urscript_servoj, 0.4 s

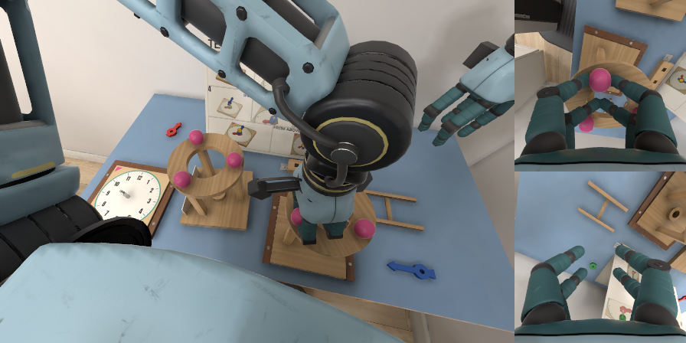R joints 129 42 -115 94 -62 91 94, 483 -202 250, 0 0 -100, -66 75 0, 40, tips 18 -29 131, 19 28 131, -19 27 130, -19 -28 131. L joints 144 15 -107 127 -46 59 118, 254 -18 200, 3 -7 -100, 91 42 0, 21, tips 18 18 130, 19 -19 131, -19 -5 125, -19 5 125. Torso joints 542. Head 21 58. Camera 117 24 517, 49 19 -85, 36 -93 0
servoj([2.2538, 0.7331, -2.0058, 1.6335, -1.0850, 1.5926, 1.6456]) # right
rq_move(163) # right
set_thumb([0.018, -0.029, 0.131]) # right
set_index([0.019, 0.028, 0.131]) # right
set_middle([-0.019, 0.027, 0.130]) # right
set_ring([-0.019, -0.028, 0.131]) # right
servoj([2.5205, 0.2645, -1.8658, 2.2142, -0.8019, 1.0367, 2.0559]) # left
rq_move(206) # left
set_thumb([0.018, 0.018, 0.130]) # left
set_index([0.019, -0.019, 0.131]) # left
set_middle([-0.019, -0.005, 0.125]) # left
set_ring([-0.019, 0.005, 0.125]) # left
set_torso([0.542])
set_head([0.3717, 1.0143])

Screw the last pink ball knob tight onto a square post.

servoj([2.2538, 0.7343, -2.0064, 1.6367, -1.0857, 1.5913, 1.6473]) # right
set_thumb([0.018, -0.028, 0.131]) # right
servoj([2.2725, 0.3208, -1.6994, 2.2225, -0.9280, 1.1958, 1.1555]) # left
rq_move(240) # left
set_thumb([0.018, -0.006, 0.119]) # left
set_index([0.019, 0.019, 0.109]) # left
set_middle([-0.019, 0.017, 0.112]) # left
set_ring([-0.019, -0.017, 0.112]) # left
set_torso([0.543])
